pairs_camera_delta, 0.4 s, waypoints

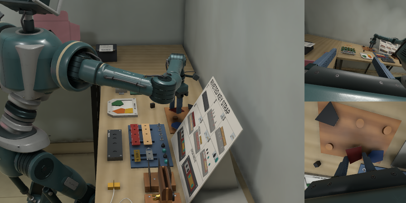R 97 29 1924, -1 91 41, 50 36 -79, 42. L -587 -312 2169, 100 9 -2, -6 38 -92, 110. Base. Camera 882, 1 -91 -41

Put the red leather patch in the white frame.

R: position x=-6 y=-17 z=-1 rotation rx=+0.3 ry=+0.4 rz=-0.3 grip=-5 | L: position x=+0 y=+0 z=+0 | base forward=+0 left=+0 turn_left=+0.0
